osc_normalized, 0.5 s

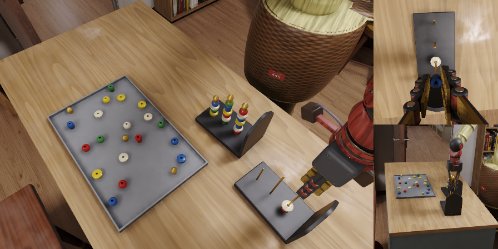R 640 199 177, -1 0 -100, -94 34 0, 17. Base. Camera 920 93 668, -46 -31 -83, -55 84 0

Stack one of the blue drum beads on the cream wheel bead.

[-0.005, -0.002, -0.299, 0.000, 0.000, 0.000, 0.79, 0.000, 0.000, 0.000]
